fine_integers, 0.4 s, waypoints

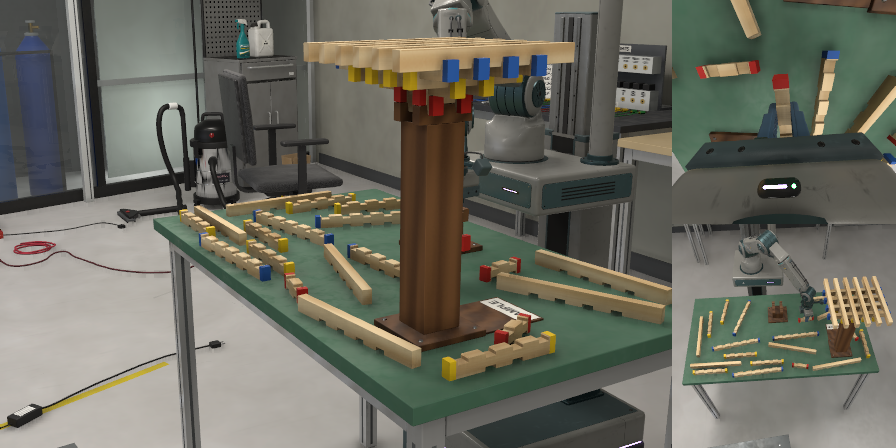R 489 354 866, 1 2 -100, 98 19 1, 17. Base. Camera 1345 1601 1293, -43 -87 -26, -89 45 -1
48919,35431,86567,-20015,-24165,-260,1711,0,0,0

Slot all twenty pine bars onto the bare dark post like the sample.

42919,21231,91926,-21397,-23014,-119,31,-1,-1,0
